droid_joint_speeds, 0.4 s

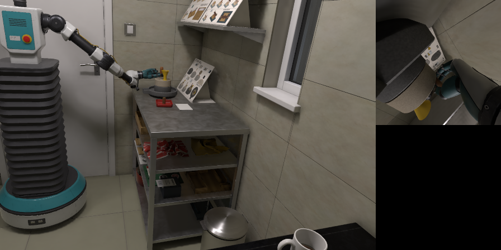R joints -9 52 44 -56 -59 34, 183 -848 990, -56 -79 24, 80 -60 -10, 19, tips 15 32 124, 24 66 125, 5 65 125, -10 43 55, -22 42 51. Torso joints 415. Base. Camera -1827 -476 1390, 89 -28 -36, -27 -96 8

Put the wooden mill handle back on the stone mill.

[-0.02, 0.02, 0.03, 0.03, -0.01, -0.01, 0.78, -0.009, -0.059, 0.019, 0.003, 0.034, 0.008, 0.000, 0.028, 0.009, 0.000, 0.000, 0.000, 0.000, 0.000, 0.000, 0.000, 0.000, 0.000, 0.000]
